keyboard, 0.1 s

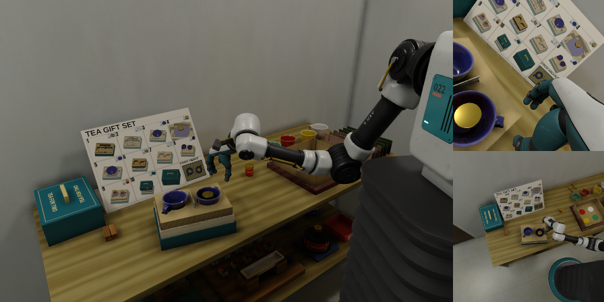R -38 528 920, -2 100 2, -69 -3 72, 51, tips 15 14 124, 24 80 125, 6 80 125, -10 41 65, -21 39 60. Base. Camera 673, -1 43 90, 100 3 0

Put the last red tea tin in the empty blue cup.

> d9 f4 w20 e4 x1
